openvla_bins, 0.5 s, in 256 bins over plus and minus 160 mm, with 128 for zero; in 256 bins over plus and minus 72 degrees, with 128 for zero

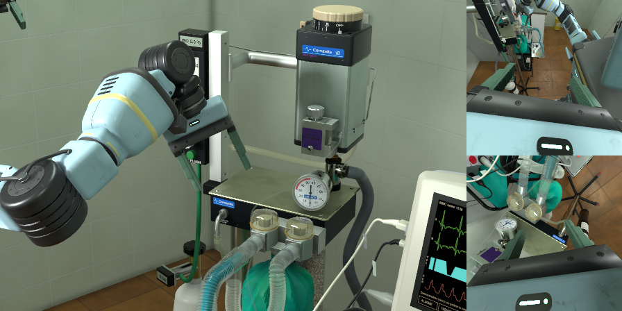R -21 29 1328, 42 85 33, -91 42 7, 80. L -507 -268 1645, 50 68 -54, -86 29 -42, 110. Camera 576, 1 -94 -35

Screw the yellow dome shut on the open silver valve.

done
